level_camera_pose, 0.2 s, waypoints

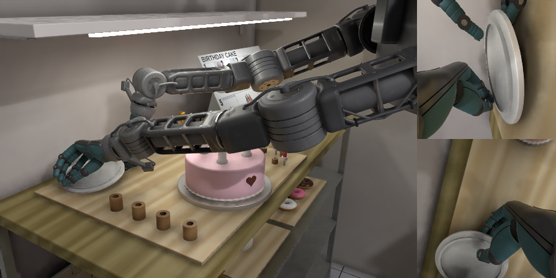R -246 384 895, -66 57 -48, 41 82 40, 29, tips 15 24 124, 24 69 125, 6 68 125, -10 40 66. L -338 394 791, -69 64 -34, 57 18 -80, 0, tips 15 -42 124, 22 -51 126, 4 -51 125, -13 -51 122. Base. Camera 1288, 0 34 94, 100 0 0
R439596474434557452541582540029t500500500i500500500m500500500r500500500 L415599448431564466557518420000t500500500i500500500m500500500r500500500 B500500500

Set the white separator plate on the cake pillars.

R439596474434557452541582540020t500505500i500496500m500497501 L416599448t501496499i499503499
